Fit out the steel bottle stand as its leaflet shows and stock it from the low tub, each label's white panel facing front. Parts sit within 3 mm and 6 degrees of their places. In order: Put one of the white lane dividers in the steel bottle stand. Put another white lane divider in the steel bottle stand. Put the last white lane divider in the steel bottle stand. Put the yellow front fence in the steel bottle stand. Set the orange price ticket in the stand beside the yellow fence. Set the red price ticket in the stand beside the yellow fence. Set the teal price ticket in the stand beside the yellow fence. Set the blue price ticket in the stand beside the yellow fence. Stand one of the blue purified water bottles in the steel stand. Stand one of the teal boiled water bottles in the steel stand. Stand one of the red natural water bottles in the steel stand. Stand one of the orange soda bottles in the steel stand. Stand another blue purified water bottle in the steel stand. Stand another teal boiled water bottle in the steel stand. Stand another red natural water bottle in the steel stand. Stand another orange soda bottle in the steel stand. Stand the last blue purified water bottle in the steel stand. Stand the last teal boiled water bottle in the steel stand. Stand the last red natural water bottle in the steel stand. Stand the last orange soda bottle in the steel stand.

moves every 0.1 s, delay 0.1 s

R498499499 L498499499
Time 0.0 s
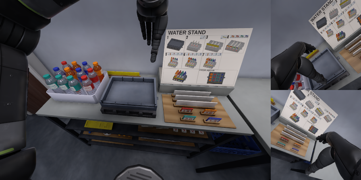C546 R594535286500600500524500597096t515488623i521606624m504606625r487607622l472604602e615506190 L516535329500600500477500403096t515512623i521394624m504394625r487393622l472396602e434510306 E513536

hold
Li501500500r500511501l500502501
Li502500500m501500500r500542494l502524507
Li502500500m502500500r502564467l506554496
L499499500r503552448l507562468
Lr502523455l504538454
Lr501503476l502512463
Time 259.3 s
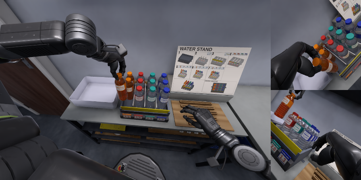C548 R562612309471571565472429565016t515531624i524562626m506562626r490540566l479539560e635570209 L484574339499600500455499411022t515472624i523436625m507434626r490458556l478459551e394527306 E519545

L515526503500506499500
L508528502
L503527501
L500522501e501507504
L499516501e500505502
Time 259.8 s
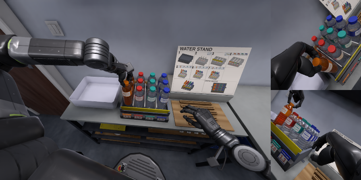C548 R562612309471571564472429565016t515531624i524562626m506562626r490540566l479539560e635570209 L488588340500600500450499413022t515472624i523436625m507434625r490458556l478459551e397532311 E519545

L499511501e500503501
L500506500e500502501
L500502500
hold
hold
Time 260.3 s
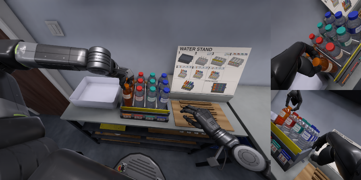C548 R562612309471571565472429565016t515531624i524562626m506562626r490540566l479539560e635570209 L488591340500600500450500413022t515472624i523436625m507434626r490458556l478459551e397533311 E519545

hold
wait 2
L500499500
L500500501500499500500
L500501501
L500501502500499500500
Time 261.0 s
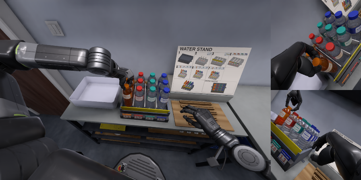C548 R562612309471571564472429565016t515531624i524562626m506562626r490540566l479539560e635570209 L488592340500600500451500413022t515472624i523436625m507434626r490458556l478459551e397533312 E519545

L500502501
L500502500
L500502499i499513495r499499499l500499499
L500502499t502477492i499510497m499512495
L499501499t500492498i499503499m500504499r500500499l501500500
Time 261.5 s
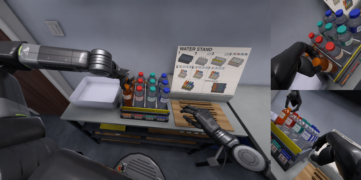C548 R562612309471571564472429565016t515531624i524562626m506562626r490540566l479539560e635570209 L488594341500600500451500413022t515472624i524437625m507434626r490457556l478459551e398533312 E519545

L499500498t500501500i499499500m500499500r501501501l500501501
Lt500501500i499498500m500499500
L499500499t500501500i500498500m500498500
Lt500502500i500498500m500498500
Lt500504500i500496500m500496500r500500501l501500501
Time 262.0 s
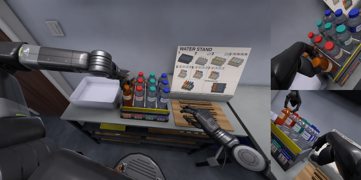C548 R562612309471571565472429565016t515531624i524562626m506562626r490540566l479539560e635570209 L488594340500600500451500413027t515475624i524434625m507432626r491458557l478459552e397534312 E519545

Li500495500r499500503l501501504
Lt500502500i500495500m500498499r499501503l501501503
Li500498500r500501507l501502503
Lt500499500r500501505l500501504
Li500501500r500501504
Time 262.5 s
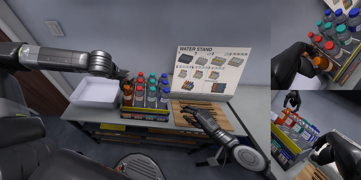C548 R562612309471571565472429565016t515531624i524562626m506562626r490540566l479539560e635570209 L488594340500600500451500413035t515478624i524428625m507429625r490459562l479461555e397534312 E519545

Lr500500502l500500503
Lr500500502
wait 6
L500499500
L501499499t500498500i500502500m500502500
Lt500492500i500508500m500508500
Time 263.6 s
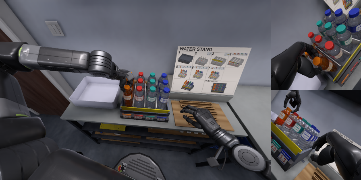C548 R562612309471571565472429565016t515531624i524562626m506562626r490540566l479539560e635570209 L488594340500600500451500413032t515476624i524430625m507430625r490460566l479461559e398534312 E519545

L501499500t500489500i500512500m500511500
Lt500498500i500501500m499500500
Lt501487496i499503498m499503498r500500498l500499499
Lt502475490i498508496m499508495r500500497l501500497
Lt503472488i498513495m500513494
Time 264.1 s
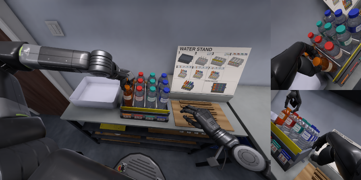C548 R562612309471571565472429565016t515531624i524562626m506562626r490540566l479539560e635570209 L488594340500600500451499413023t515471624i524433625m506432625r490460565l479461558e398533312 E519545

L500497500t503475490r500500497l501499497
L500495500t503473490i497516495m500515494r500500497l501499497
L499493500
L499493500r500500497l500500498
L499495500
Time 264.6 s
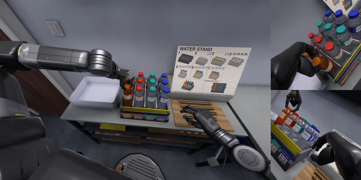C548 R562612309471571565472429565016t515531624i524562626m506562626r490540566l479539560e635570209 L488592340500600500451500413023t515471624i523434625m506433624r490460560l479460554e397533312 E519545

L499496501r500499497l500500498
hold
L499498501
Lr499499498l500499499
hold
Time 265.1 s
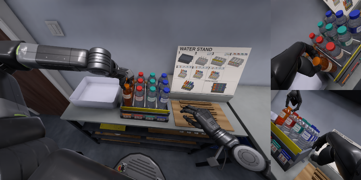C548 R562612309471571565472429565016t515531624i524562626m506562626r490540566l479539560e635570209 L488592341500600500451500413023t515471624i523434625m506433624r490458557l479460552e397533311 E519545

hold
L500499499
L500500499500501500500r500498499l500499500
L500501499
L500501499500501500500
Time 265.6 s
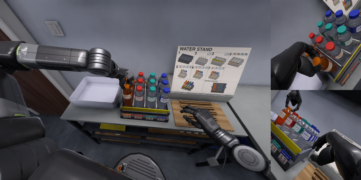C548 R562612309471571565472429565016t515531624i524562626m506562626r490540566l479539560e635570209 L488593340500600500450500413023t515471624i523434625m506433624r490457556l478458551e397534312 E519545

hold
L500500499
L500501499
L500503499t501479493i499512497m500511496
L499502499t500493498i500504499m500504499
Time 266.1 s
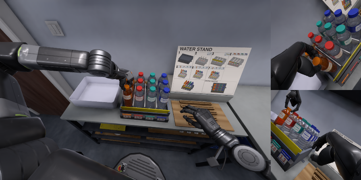C548 R562612309471571565472429565016t515531624i524562626m506562626r490540566l479539560e635570209 L488594340500600499450499413023t515471624i524434625m506433624r490457556l478458551e397534312 E519545

L498500498t500501500i500499500m500499500
Lt500501500i499498500m500499500
Lt500501500i499498500m500498500
Lt500502500i499498500m500498500
Lt500502500i500498500m500498500
Li500498500m500498500
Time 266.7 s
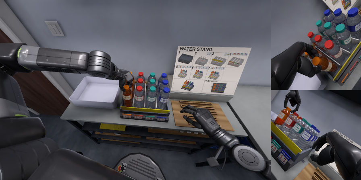C548 R562612309471571565472429565016t515531624i524562626m506562626r490540566l479539560e635570209 L487594340500600500450500413031t515475624i523429625m506428625r490457556l478458551e397534312 E519545

hold
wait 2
R505499498t500497500i500503499m500503499 L500487500i500501500m500501500
R510498497t500498500i500502499m500502499 L497475499t500504500i500498500m500498500r500501501l500501501
R513498496t500495500i500506500m500506500 L484468498t500505500i500497500r500501502l500500503e484494482
R511498496t500498500i500503500m500502500 L469471498t500505500i500496500m500497500r500501505l500501503
